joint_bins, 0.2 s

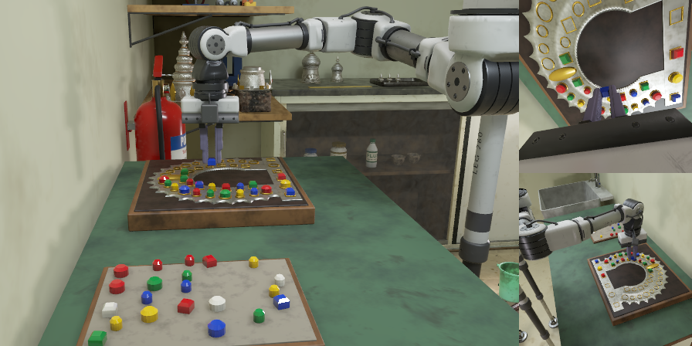R joints 87 100 -91 104 100 -87 -65, 650 -282 98, 0 0 -100, -99 15 0, 15. Torso joints 595. Base. Camera 743 753 364, -17 -94 -28, -98 18 1

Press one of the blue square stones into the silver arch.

127 126 125 101 128 126 96 0 128 128 128 128
